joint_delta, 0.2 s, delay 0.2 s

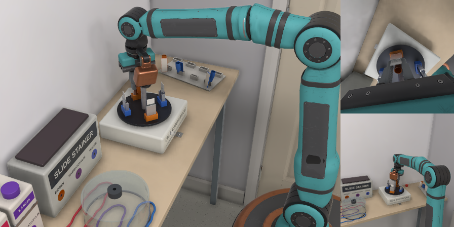R joints 16 3 99 0 78 -139, 658 -175 141, 1 -1 -100, -84 -54 0, 24. Camera 343 1014 943, 14 -79 -60, -99 -17 0

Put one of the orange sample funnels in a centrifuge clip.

R502504505506499497476
